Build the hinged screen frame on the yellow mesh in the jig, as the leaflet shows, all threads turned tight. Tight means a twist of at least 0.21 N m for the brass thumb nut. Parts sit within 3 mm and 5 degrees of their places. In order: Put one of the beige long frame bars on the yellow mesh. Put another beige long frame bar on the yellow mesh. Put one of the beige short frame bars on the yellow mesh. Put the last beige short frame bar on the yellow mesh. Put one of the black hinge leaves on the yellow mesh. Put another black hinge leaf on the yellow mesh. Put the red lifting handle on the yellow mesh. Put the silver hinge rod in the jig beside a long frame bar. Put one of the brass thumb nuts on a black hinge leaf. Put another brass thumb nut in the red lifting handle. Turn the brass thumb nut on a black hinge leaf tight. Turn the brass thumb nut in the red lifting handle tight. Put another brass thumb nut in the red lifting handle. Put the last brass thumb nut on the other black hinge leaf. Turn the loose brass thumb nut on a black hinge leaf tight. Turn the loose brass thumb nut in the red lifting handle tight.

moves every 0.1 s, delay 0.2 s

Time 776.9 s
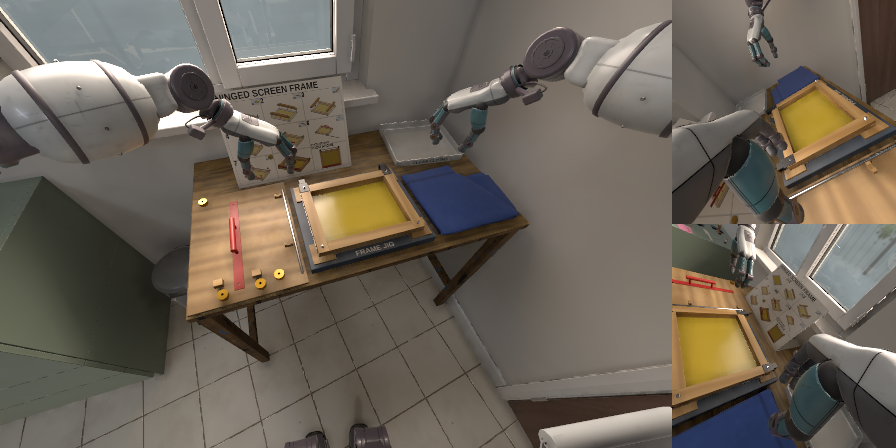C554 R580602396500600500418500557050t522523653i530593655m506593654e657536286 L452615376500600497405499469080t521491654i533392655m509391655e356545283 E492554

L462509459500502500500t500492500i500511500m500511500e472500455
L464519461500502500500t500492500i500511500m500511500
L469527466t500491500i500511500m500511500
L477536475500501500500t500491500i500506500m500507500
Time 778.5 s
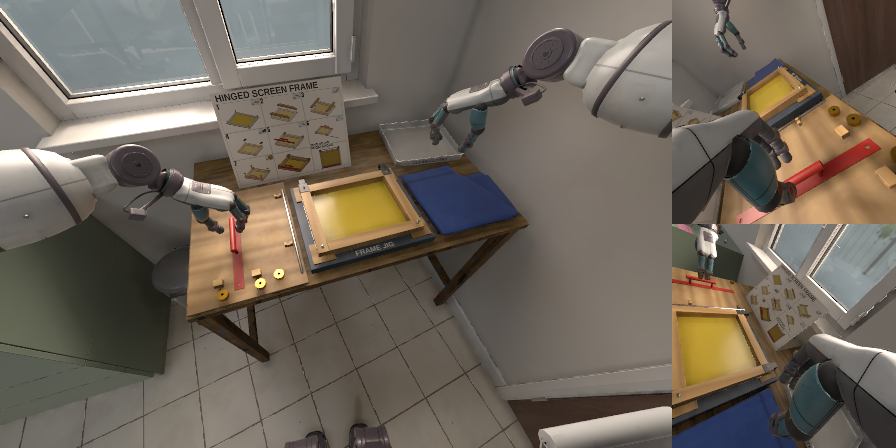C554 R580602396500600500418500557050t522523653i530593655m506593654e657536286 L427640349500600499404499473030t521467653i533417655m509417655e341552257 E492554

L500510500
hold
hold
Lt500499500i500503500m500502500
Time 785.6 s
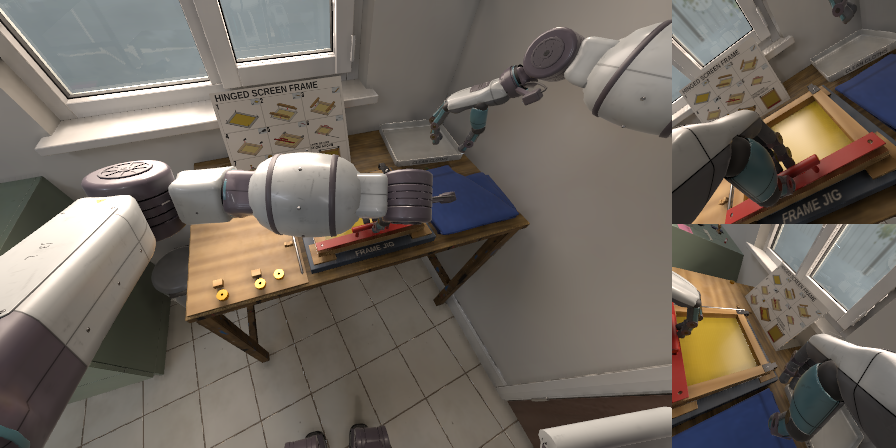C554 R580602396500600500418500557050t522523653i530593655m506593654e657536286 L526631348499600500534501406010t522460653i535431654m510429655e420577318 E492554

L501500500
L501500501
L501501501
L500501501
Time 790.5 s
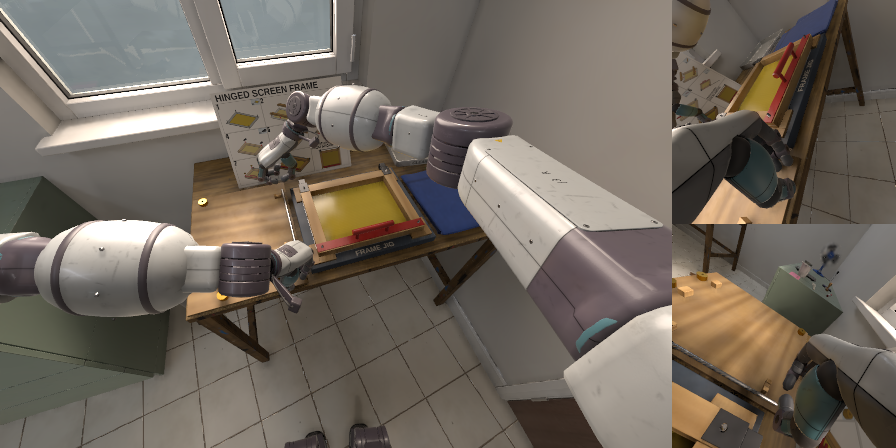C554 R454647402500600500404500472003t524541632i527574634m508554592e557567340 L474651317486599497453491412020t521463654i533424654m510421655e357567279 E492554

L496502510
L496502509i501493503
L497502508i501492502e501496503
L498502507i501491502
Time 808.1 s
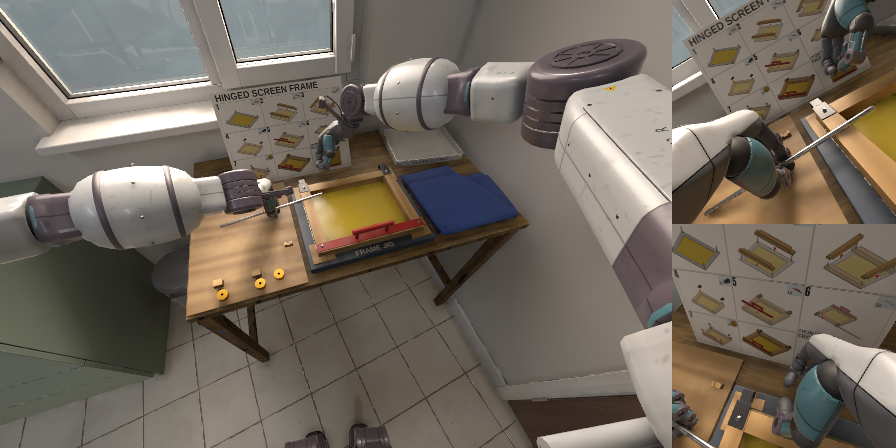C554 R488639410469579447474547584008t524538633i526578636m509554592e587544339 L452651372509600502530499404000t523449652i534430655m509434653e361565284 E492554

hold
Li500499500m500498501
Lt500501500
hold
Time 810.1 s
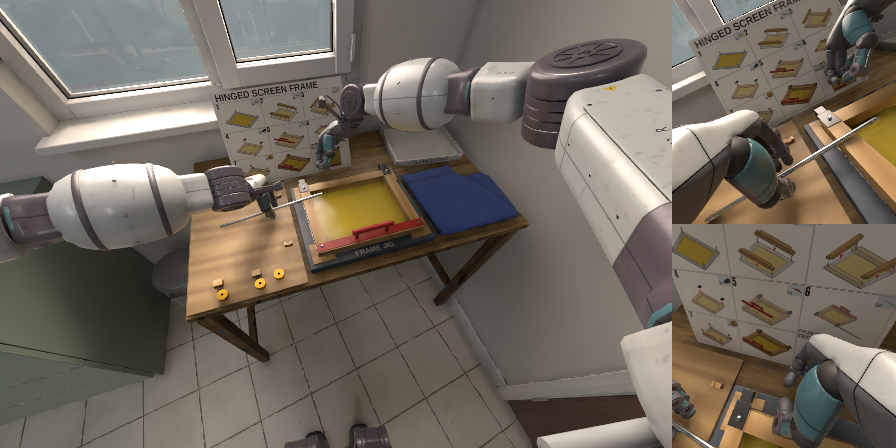C554 R488639410469579447474547584008t524538633i526578636m509554592e587544339 L451647373516599505527500404019t521462653i534422655m510422655e357563280 E492554

Lt500499500i500502500m500502500
Lt500496500i500505500m500506500
Li500505500
Lt500496500i500506500m499506500
Lt500496500i500506500m499506500
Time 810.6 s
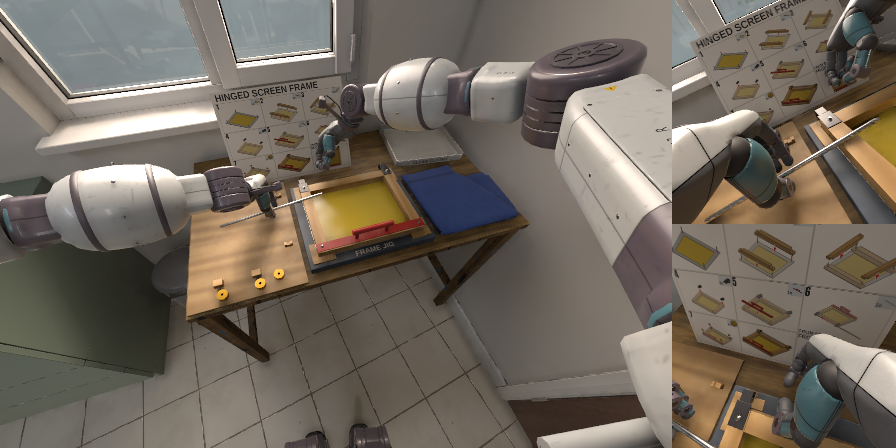C554 R488639410469579447474547584008t524538633i526578636m509554592e587544339 L451647373516599505527500404014t521460653i534425655m510426655e357563280 E492554

Lt500496500i500506500m500506500
Lt500496500i500506500m500506500
Lt501491497i499505498m500504497
Lt502480492i497509495m499508494
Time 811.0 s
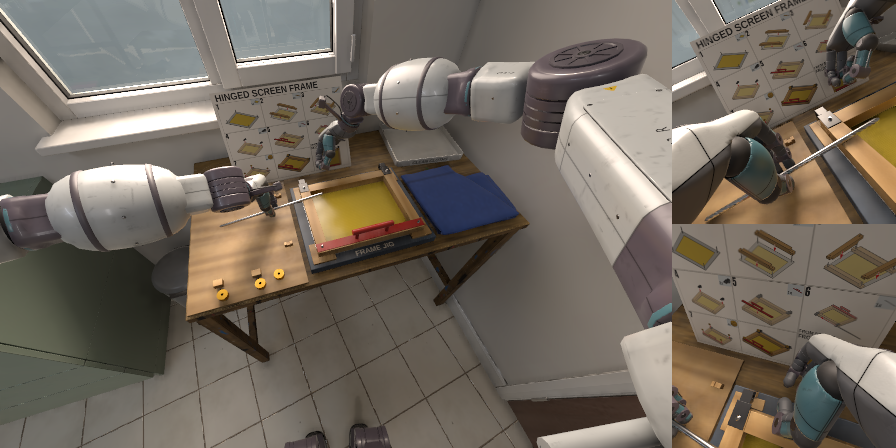C554 R488639410469579447474547584008t524538633i526578636m509554592e587544339 L451647373516599505527500404005t522457653i534431655m509431655e357563280 E492554

Lt503471488i496512494m499512492
Lt503473489
Li498513495m498513494
hold
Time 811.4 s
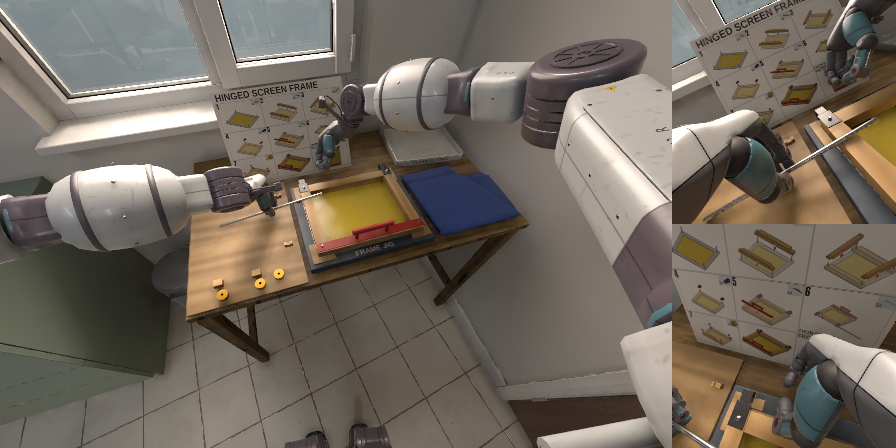C554 R488639410469579447474547584008t524538633i526578636m509554592e587544339 L451647373516599505527500404001t521454652i533433654m509432654e357563280 E492554

Li498511496
Lt500509503i500496501m501496502
Lt500506503i500498501m501496502
Lt501494499i499503499m500502500
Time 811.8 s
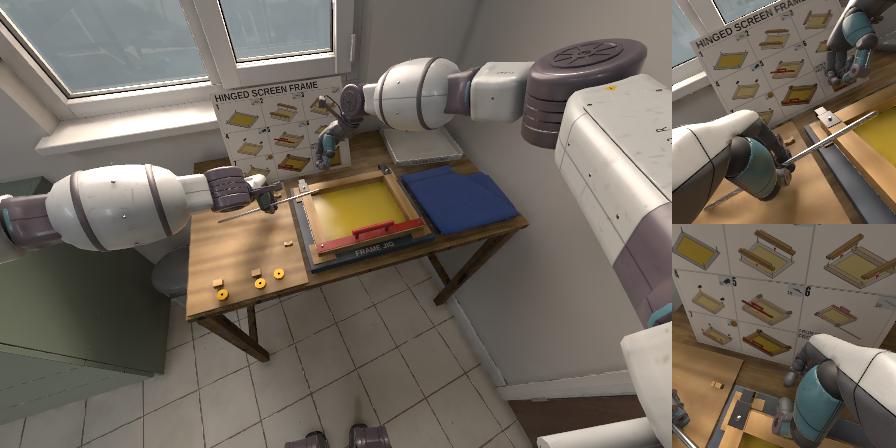C554 R488639410469579447474547584008t524538633i526578636m509554592e587544339 L451647373516599505527500404000t522446650i533436653m508438652e357563280 E492554

Lt502480492i498510496m499509495
Lt503475489i497512495m499512494
hold
L500501500i498512495
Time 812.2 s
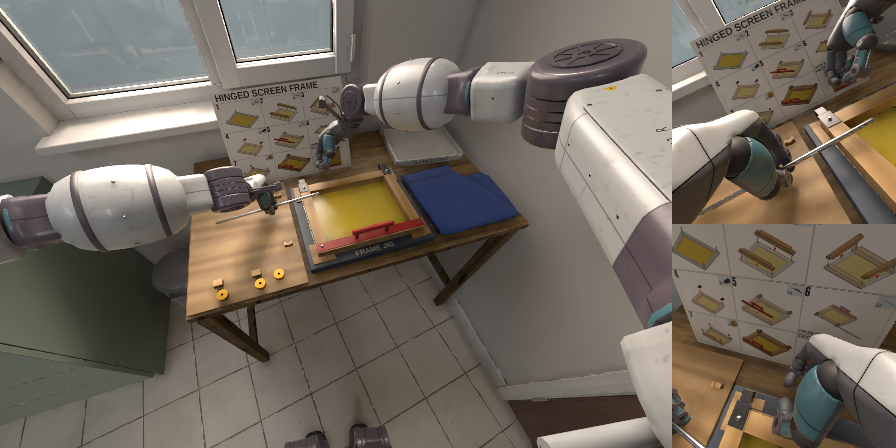C554 R488639410469579447474547584008t524538633i526578636m509554592e587544339 L451647373516599505527500404000t522448651i533435654m508436653e357563280 E492554

L500503500
L500504500
L500504500
L500503500
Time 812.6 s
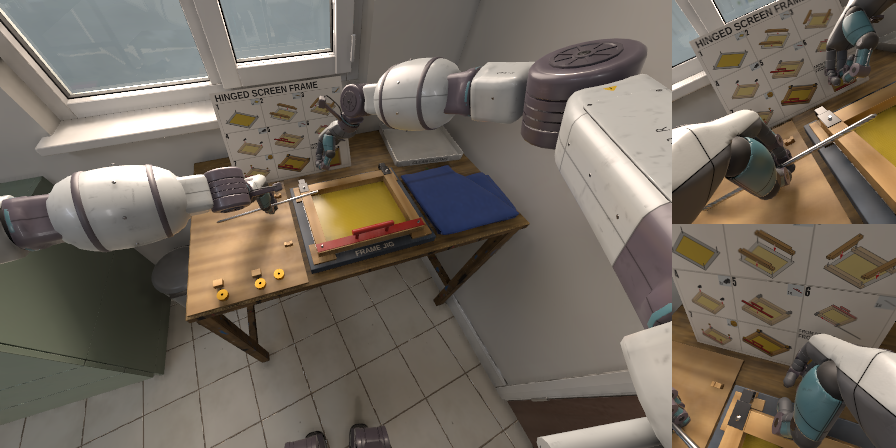C554 R488639410469579447474547584008t524538633i526578636m509554592e587544339 L451648373516599505527500404000t522446651i534437653m509437652e357563280 E492554

L500503500t502486495i498506497m499505497
L500502500t500499500i499499500m500498500
Lt499508502i500495501m500494502
Lt499512502i501492501m500491502
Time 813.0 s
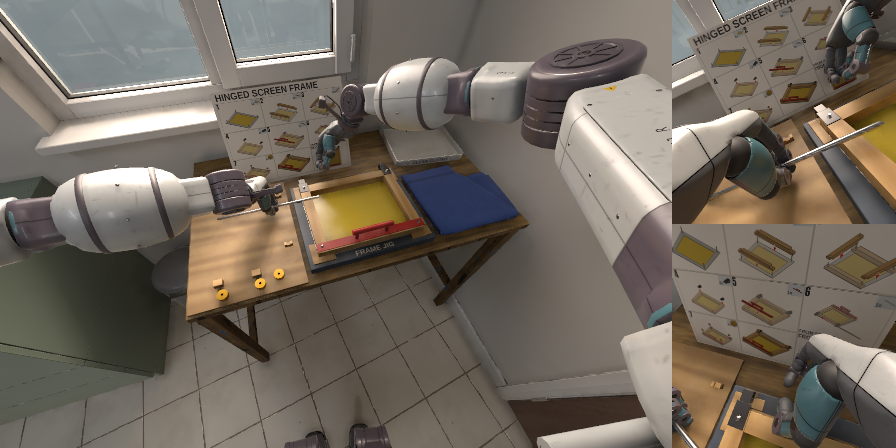C554 R488639410469579447474547584008t524538633i526578636m509554592e587544339 L451650373516599505527500404000t522446651i534437653m509437652e357564280 E492554

Lt500514502i501490501m500489501
Lt500511501i500491500m500491500
Lt500505500i499494500
hold
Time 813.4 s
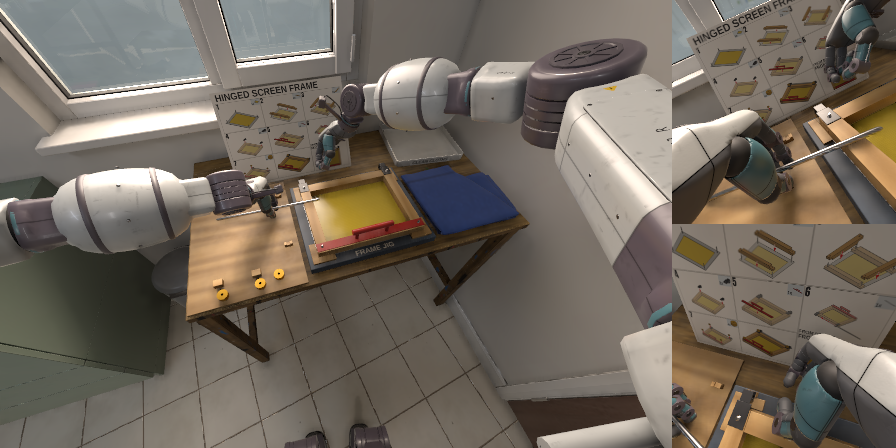C554 R488639410469579447474547584008t524538633i526578636m509554592e587544339 L451650373516599505527500404009t521457653i535428654m509428654e357564280 E492554

hold
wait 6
L498499500500501500500
L496497501500502500500
L495495501500503500500
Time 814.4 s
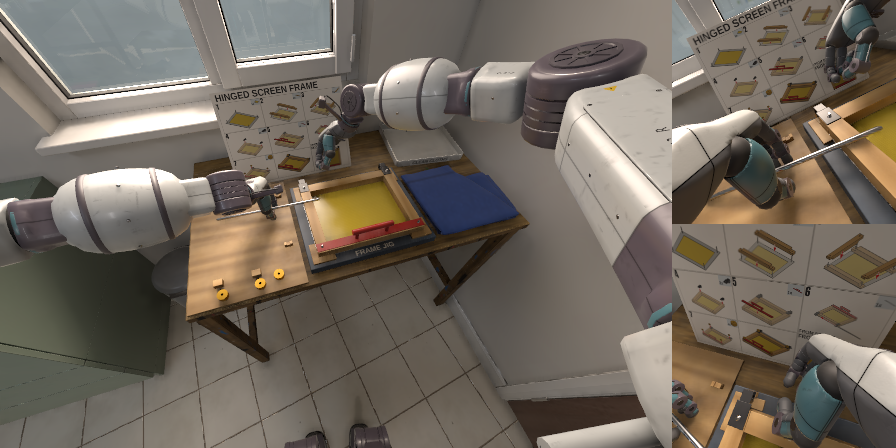C554 R488639410469579447474547584008t524538633i526578636m509554592e587544339 L451650373516599505527500404019t521462653i534422654m509422654e357564280 E492554

L496495500500503500500
L496496500
L496496500499502500500
hold
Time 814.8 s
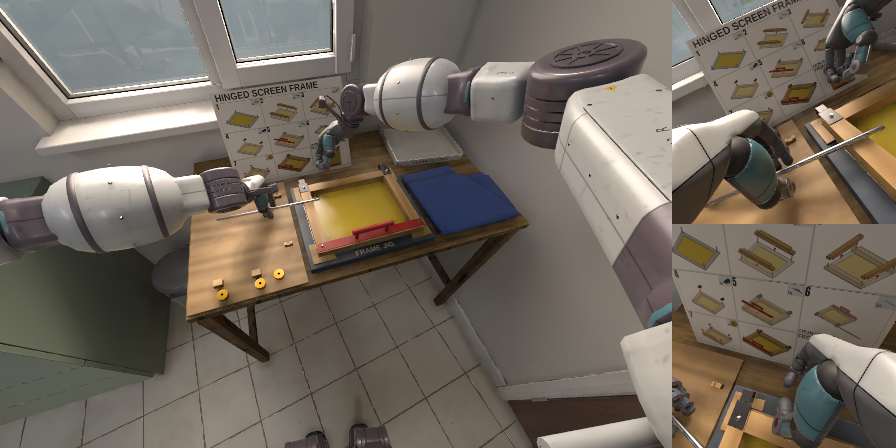C554 R488639410469579447474547584008t524538633i526578636m509554592e587544339 L449648373516599504523500403019t521462653i534422654m509422654e355562278 E492554

L499498501500501500500
L500500500
hold
hold
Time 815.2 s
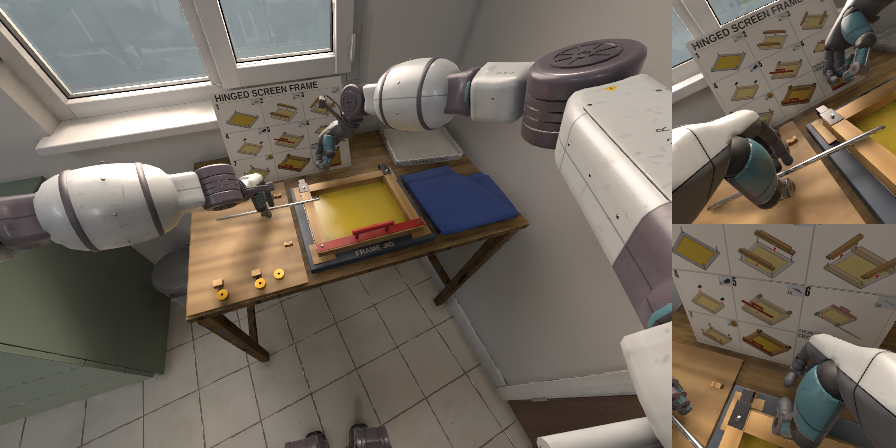C554 R488639410469579447474547584008t524538633i526578636m509554592e587544339 L448647373516599503522500402019t521462653i534422654m509422654e355562278 E492554

L500500500500502500500
L499500501500504500500
L499500502500505500500e499494500
L499501502500505500500
L499500501500505500500
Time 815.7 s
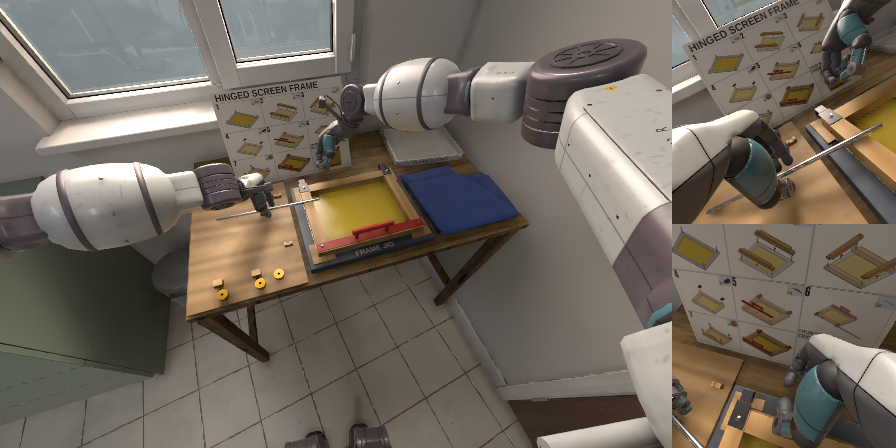C554 R488639410469579447474547584008t524538633i526578636m509554592e587544339 L448647374516599502517500401019t521462653i534422654m509422654e354561278 E492554

L499501500500504500500
L499499501
L500500501500501500500
hold
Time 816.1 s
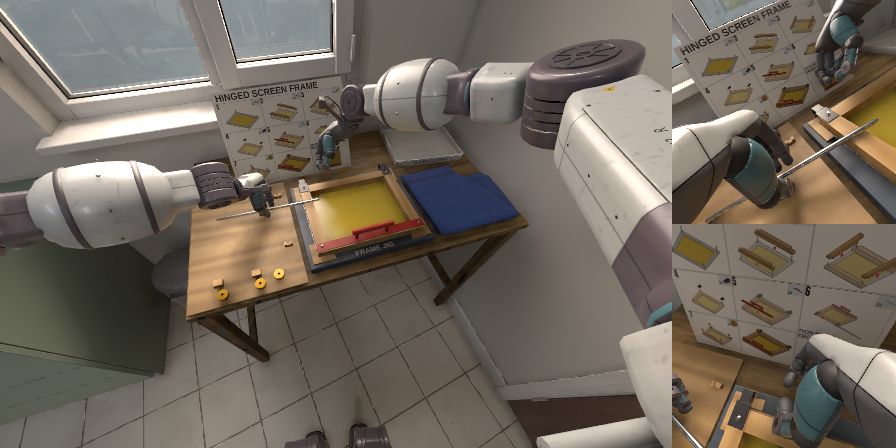C554 R488639410469579447474547584008t524538633i526578636m509554592e587544339 L447648374516599502512500401019t521462653i534422654m509422654e354560277 E492554

hold
Lt500499500i500501500m500501500
Lt500496500i500504500m500504500
hold
Lt500496500i500505500m500504500
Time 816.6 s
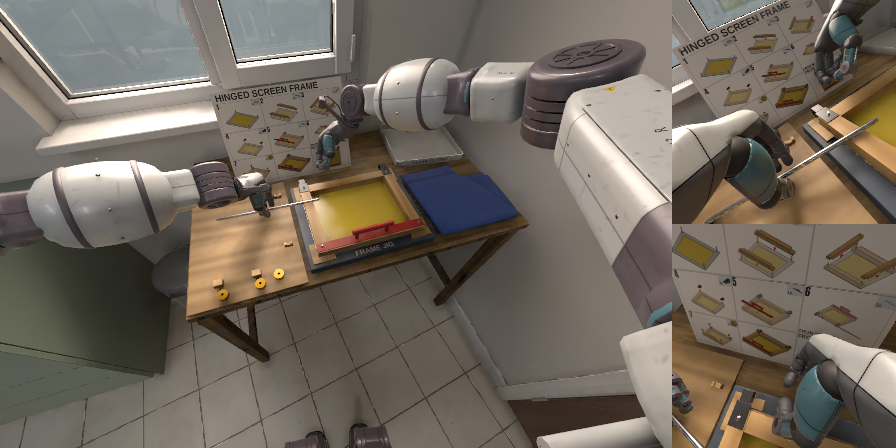C554 R488639410469579447474547584008t524538633i526578636m509554592e587544339 L447648374516599501511500401018t521461653i534423654m509423654e354560277 E492554

Lt500497500i500505500m500504500
Lt500497500i500505500m500504500
Lt500496500i500505500m500504500
Lt500499500i500505500m500504500
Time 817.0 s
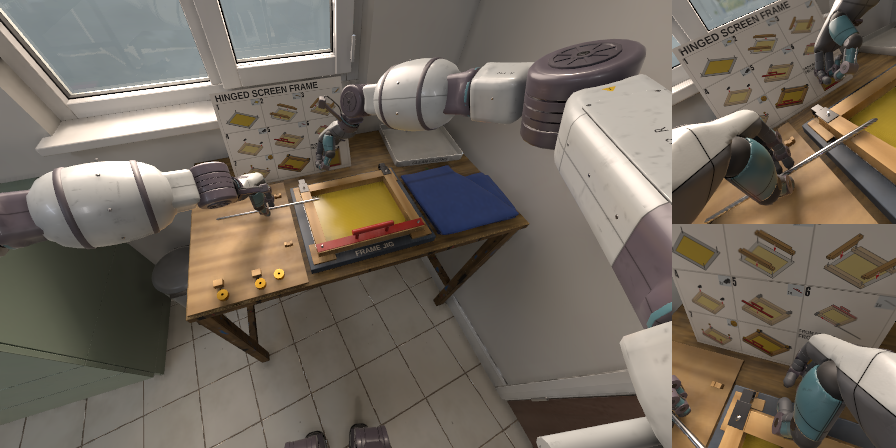C554 R488639410469579447474547584008t524538633i526578636m509554592e587544339 L447648374516599501511500401008t521457653i534429655m509428654e354560277 E492554

Li500501500m501500500
Lt500496499i499502499m500501499
Lt501492497i499502498m500502498
Lt501492498m499502499
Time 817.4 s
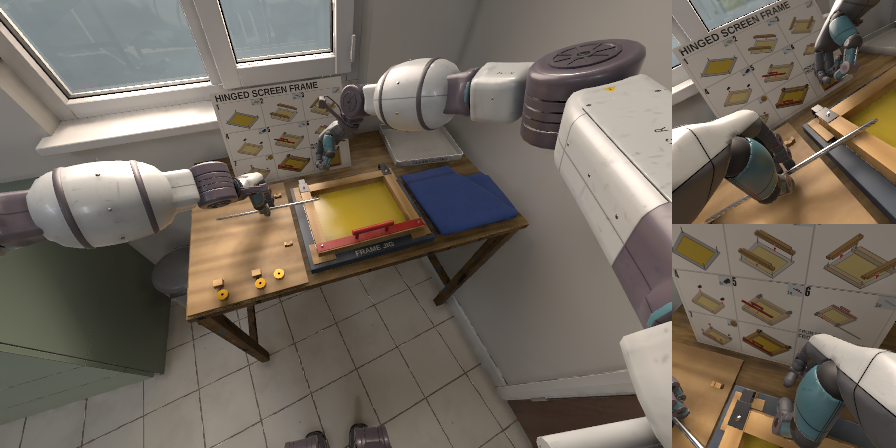C554 R488639410469579447474547584008t524538633i526578636m509554592e587544339 L447648374516599502511500401006t521457653i534431655m510431655e354560277 E492554

Li499504499m499503499
L500499500
hold
hold
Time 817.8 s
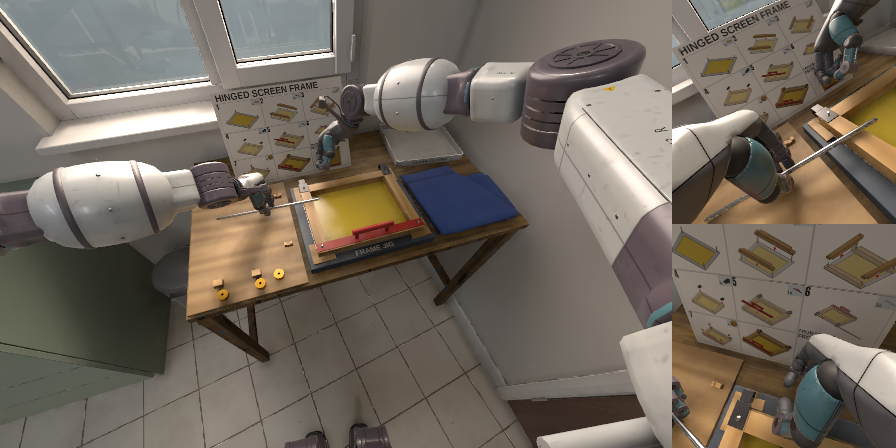C554 R488639410469579447474547584008t524538633i526578636m509554592e587544339 L447648374516599501511500401004t521455653i533431655m509431654e354560277 E492554

Lt501495499i500503499m500502499
Lt500498500i500501500m500501500
Lt500500499i500499500m500499500
Lt500501500
Li500499500m500499500
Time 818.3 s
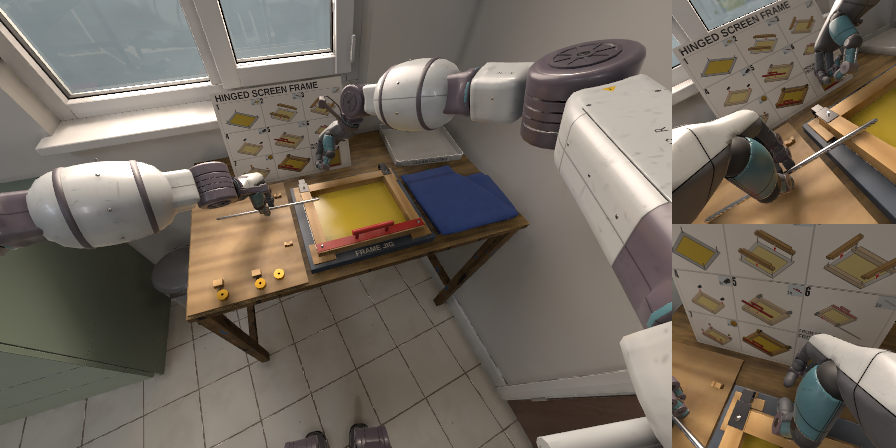C554 R488639410469579447474547584008t524538633i526578636m509554592e587544339 L447648374516599501511500401005t521456653i534431655m509431654e354560277 E492554

Lt500501500i500499500m500499500
Lt500503500i500497500m500497500
hold
Lt500501500i500496500m500497500
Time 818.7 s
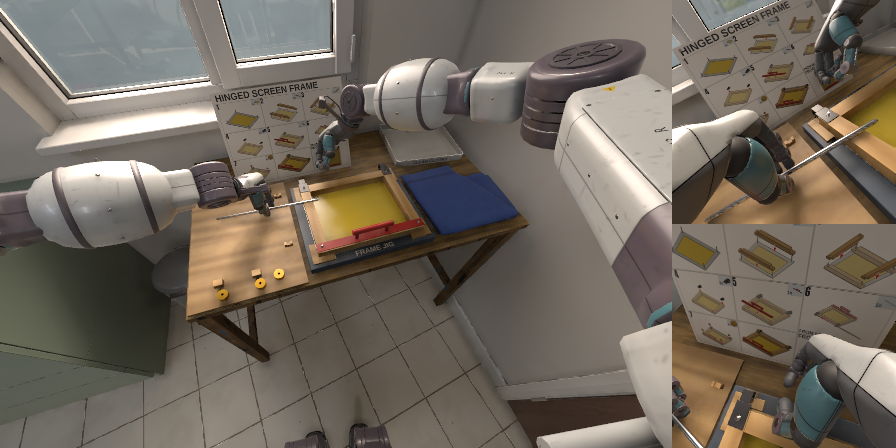C554 R488639410469579447474547584008t524538633i526578636m509554592e587544339 L447648374516599501511500401008t521457653i534430655m509429654e354560277 E492554

hold
hold
hold
hold
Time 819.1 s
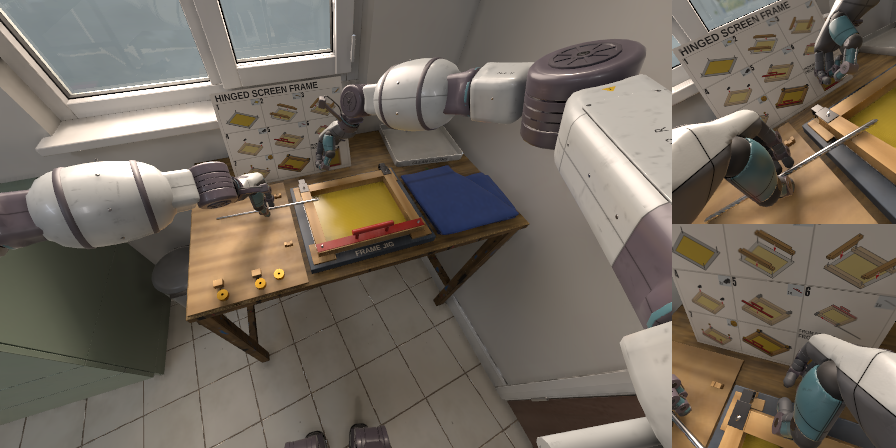C554 R488639410469579447474547584008t524538633i526578636m509554592e587544339 L447648374516599501511500401014t521459653i534425655m509426654e354560277 E492554

L500499500
Lt500498500i500503500m500502500
Lt500494500i500506500m500505500
Li500507499
Lt500495500i500507499m500505500
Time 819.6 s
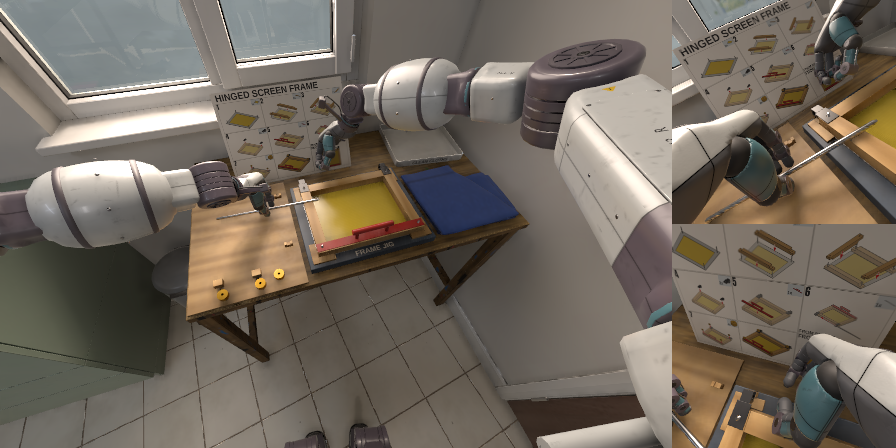C554 R488639410469579447474547584008t524538633i526578636m509554592e587544339 L447647374516599501511500401011t521458653i534427655m509427654e354559277 E492554

Lt501497499i500502499m500501499
Lt501491497i499504498m500503498
Lt502484495i498506498m500505497
Lt502483494i498508497m500507497
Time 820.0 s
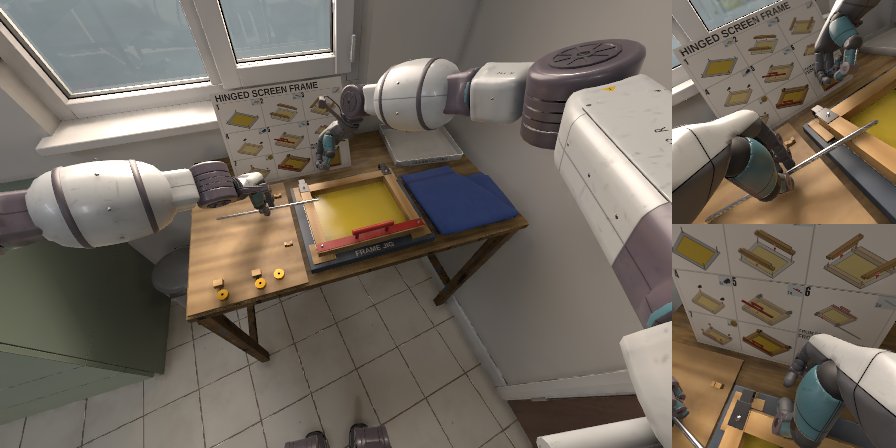C554 R488639410469579447474547584008t524538633i526578636m509554592e587544339 L447647374516599501511500401005t521456654i534431655m509430654e354559277 E492554

Li498509497m499507497
Lm499508497
hold
hold
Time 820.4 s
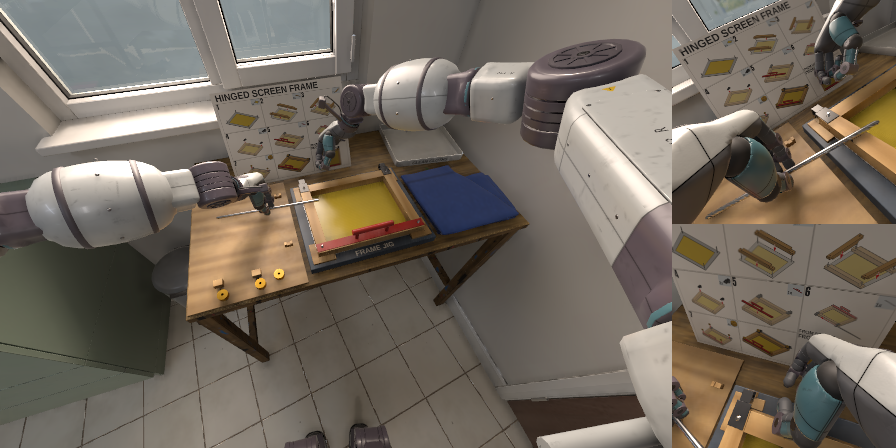C554 R488639410469579447474547584008t524538633i526578636m509554592e587544339 L447647374516599501511500401003t521454653i534431655m509430654e354559277 E492554

L500494500
L499488500
L494484500500499501500
L488485499500498502500
L480488500499496503500e494489495
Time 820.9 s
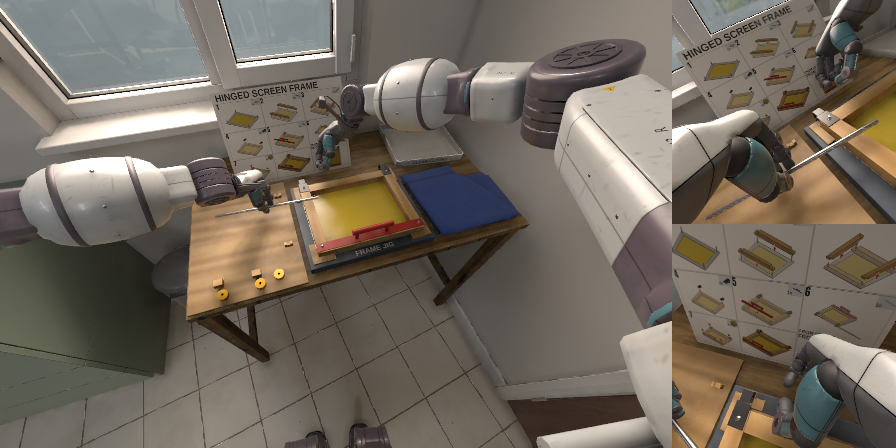C554 R488639410469579447474547584008t524538633i526578636m509554592e587544339 L447644374516599502511500401003t521454653i534431655m509431654e354559277 E492554

L475492502499494504500e494490495
L473497506499494505500e497493497
L475500510499494505500e500495501
L478502515499493505500
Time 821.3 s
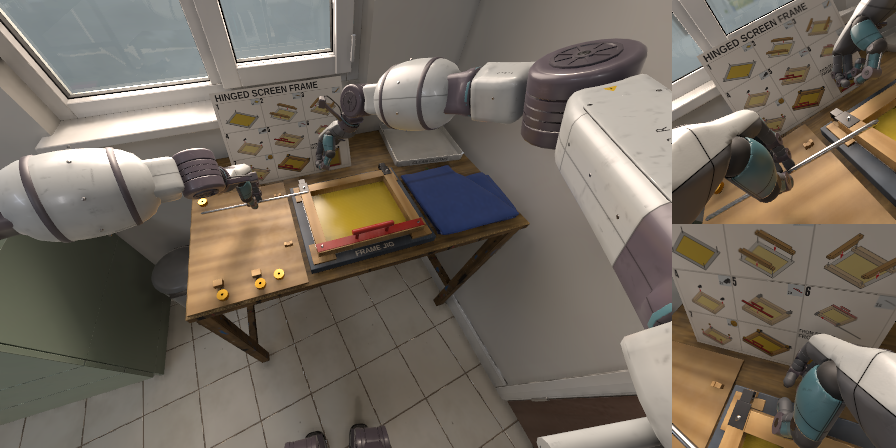C554 R488639410469579447474547584008t524538633i526578636m509554592e587544339 L438640374511599502518500402003t521454653i534432655m509431654e351554275 E492554

L483506517499494504500
L488508518499495504500
L492509516499495504500
L496508513500496503500
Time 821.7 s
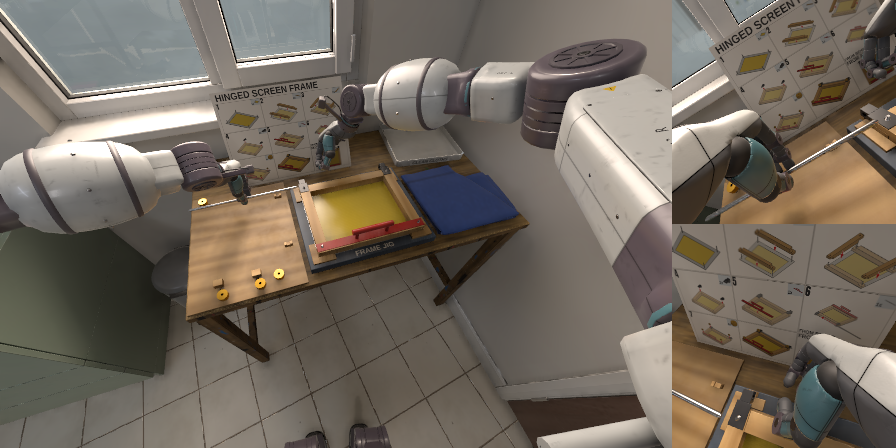C554 R488639410469579447474547584008t524538633i526578636m509554592e587544339 L429642382504600501527499404003t521454653i534432655m509431654e353554277 E492554

L499506510500497502500
L499503506
hold
L500500500
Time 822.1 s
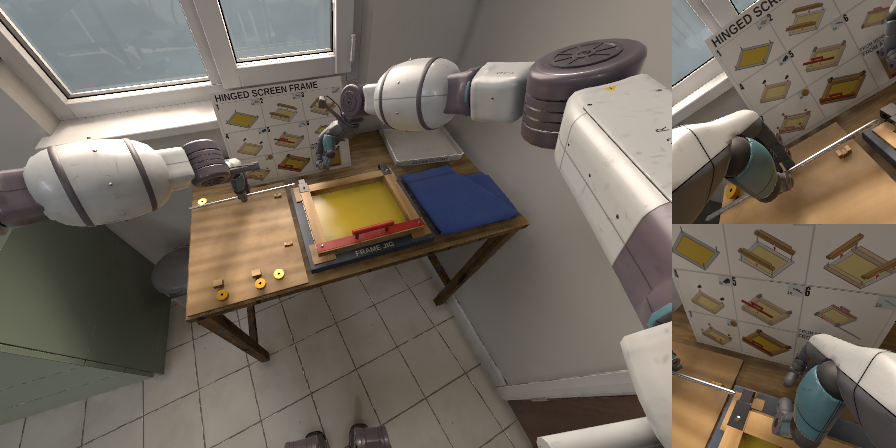C554 R488639410469579447474547584008t524538633i526578636m509554592e587544339 L428645386502600500532500405003t521454653i534431655m509431654e356556281 E492554

hold
hold
L503500501500500501500
L505500502500501502500
L505500502
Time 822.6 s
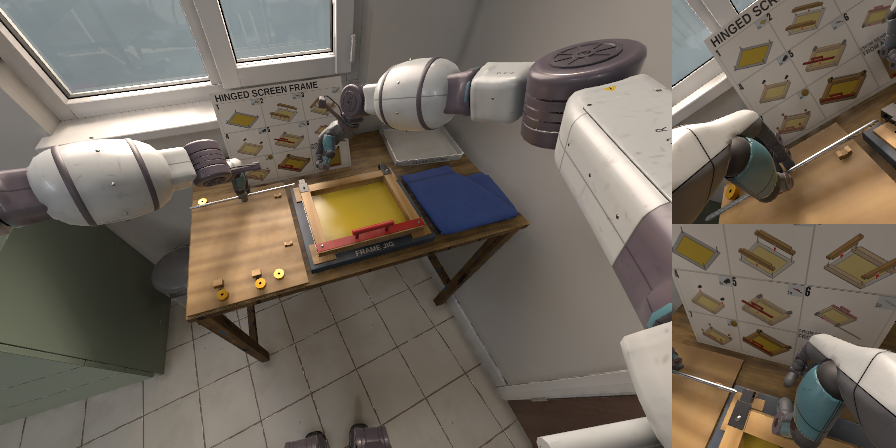C554 R488639410469579447474547584008t524538633i526578636m509554592e587544339 L428645386501600500532500405003t521454653i534432655m509431654e357556282 E492554

hold
hold
hold
hold
L502499500
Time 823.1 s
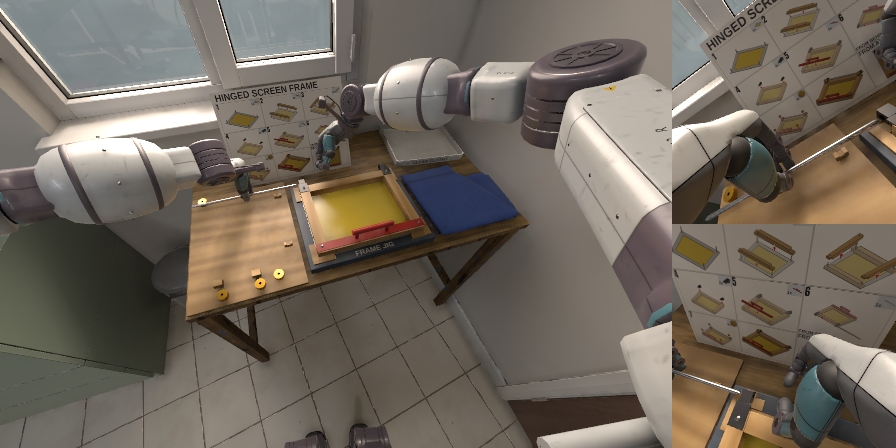C554 R488639410469579447474547584008t524538633i526578636m509554592e587544339 L429645387499600500531500405003t521454653i534431655m509431654e357556283 E492554

L503499500
hold
L502500501
L504500501
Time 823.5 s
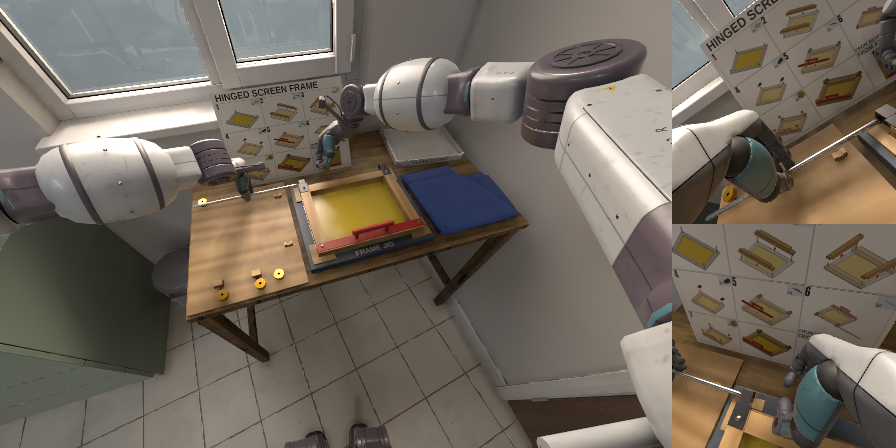C554 R488639410469579447474547584008t524538633i526578636m509554592e587544339 L430645387500600500531500405003t521454653i534431655m509431654e358556283 E492554

L505500501e503497504
L505499502
L504499502
L504500501
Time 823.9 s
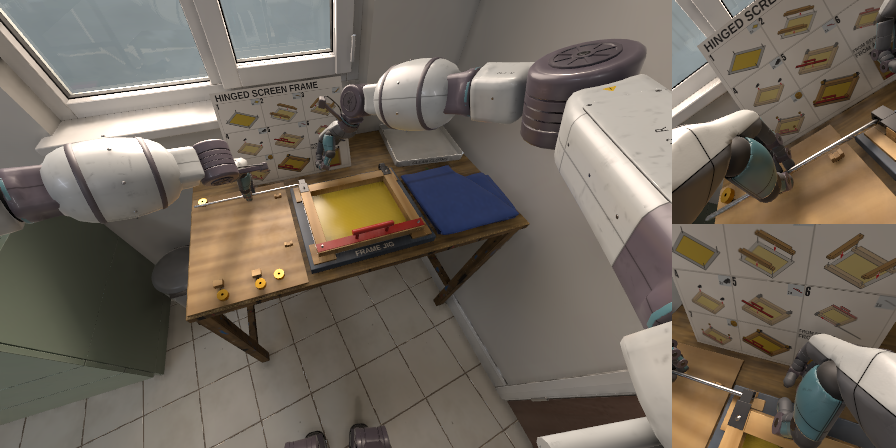C554 R488639410469579447474547584008t524538633i526578636m509554592e587544339 L431645387500600500531500405003t521454653i534432655m509431654e359556284 E492554

L504500501
L505499502
L505500501
L505499501
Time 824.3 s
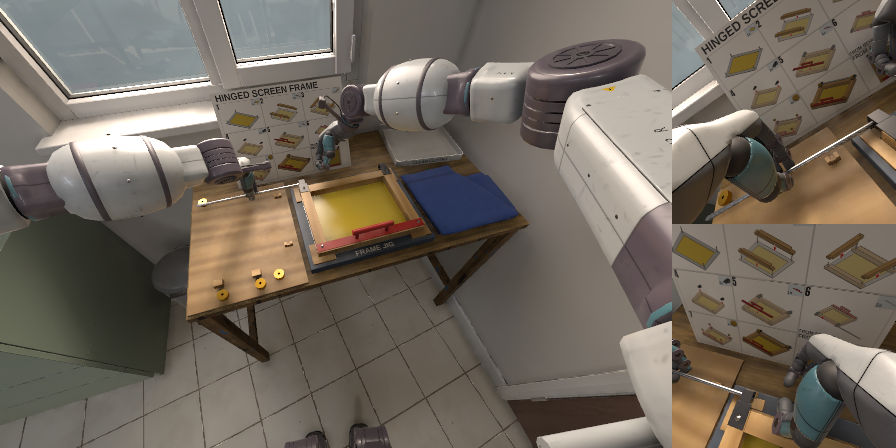C554 R488639410469579447474547584008t524538633i526578636m509554592e587544339 L433645388500600500531500405003t521454653i534432655m509431654e360556286 E492554

L504499501
L504499502
L505500502
L505500501
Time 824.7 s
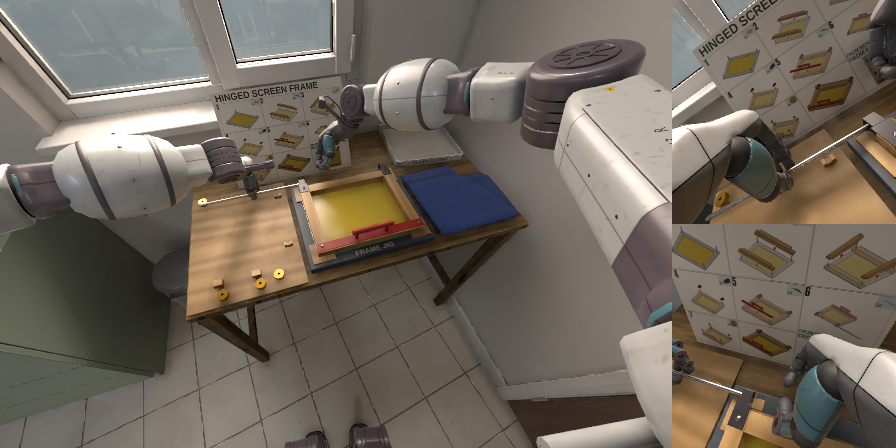C554 R488639410469579447474547584008t524538633i526578636m509554592e587544339 L435645389500600500531500405003t521454653i534432655m509431654e361557287 E492554

L505500501
L504499501
L504499501
hold
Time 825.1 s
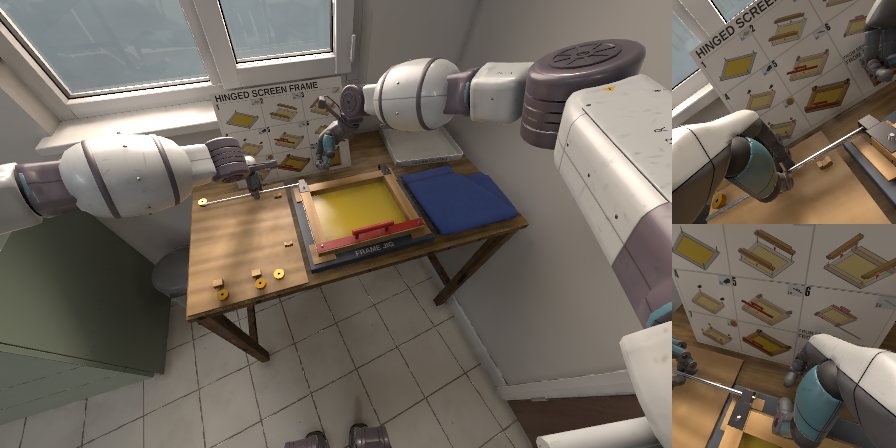C554 R488639410469579447474547584008t524538633i526578636m509554592e587544339 L437645389500600500531500405003t521454653i534432655m509431654e362557288 E492554

hold
hold
L500500500i499507498m499508496
L502500501
L503500501500500499500
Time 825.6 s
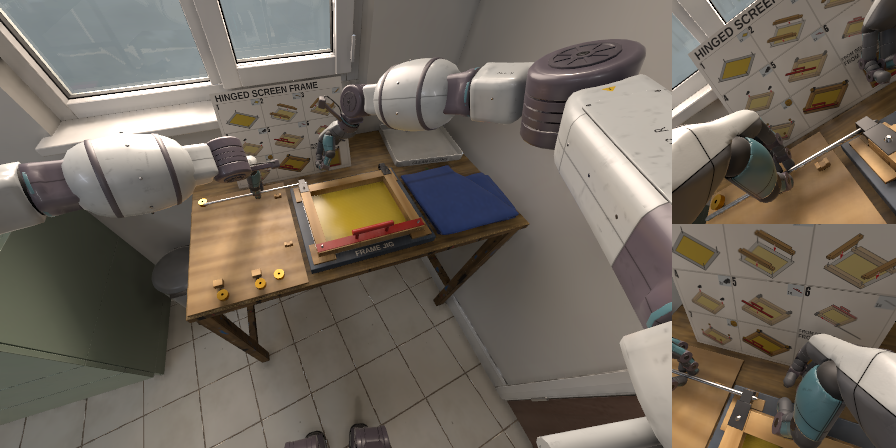C554 R488639410469579447474547584008t524538633i526578636m509554592e587544339 L438645389500600500531500405003t521454653i534431655m509431654e363558289 E492554

L504501501
L504501501
L505500501
L505499502
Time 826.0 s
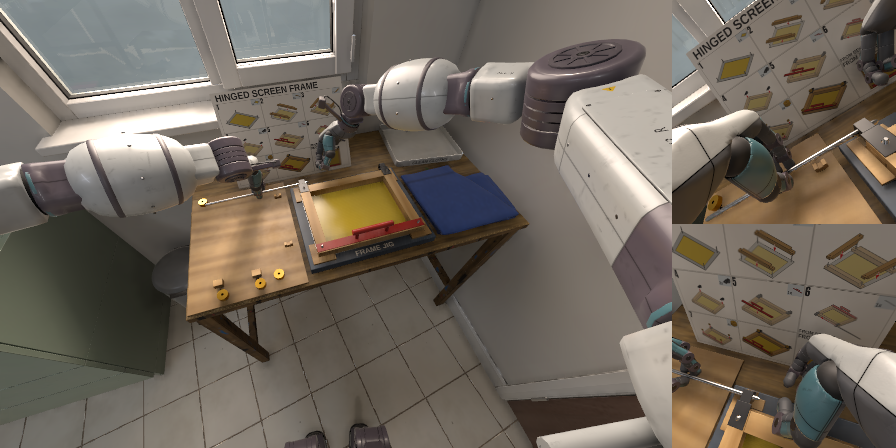C554 R488639410469579447474547584008t524538633i526578636m509554592e587544339 L439646390501600500531500405003t521454653i534431655m509431654e363558289 E492554

L506500502e504497505
L506500502
L505499502
L505499501
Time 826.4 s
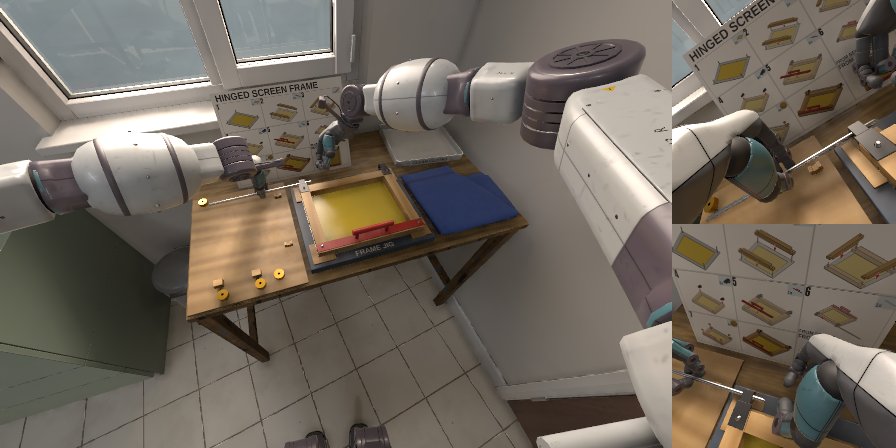C554 R488639410469579447474547584008t524538633i526578636m509554592e587544339 L441646391500600500531500405003t521454653i534431655m509431654e365558291 E492554

L505499501
L506500502
L506500502
L506500502
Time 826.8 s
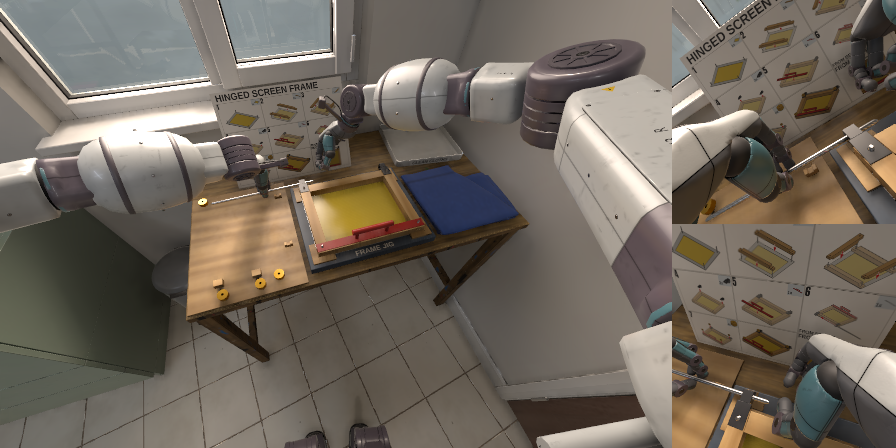C554 R488639410469579447474547584008t524538633i526578636m509554592e587544339 L444645391500600500531500405003t521454653i534431655m509431654e366558293 E492554

L505499501
L505500501
L506500501
L506500502
